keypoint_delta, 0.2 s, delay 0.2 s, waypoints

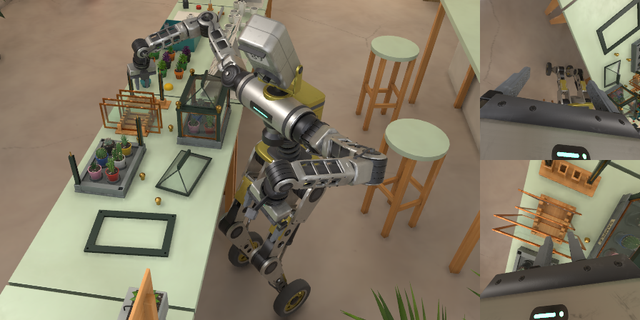R -386 1095 1728, -11 97 22, 89 1 45, 30. L 89 933 829, -16 97 21, -59 -26 77, 110. Base. Camera 1315, 2 66 75, 100 -4 0

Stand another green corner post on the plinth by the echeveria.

R494513607459485489429485525 L500500500500502500500500500 B500500500
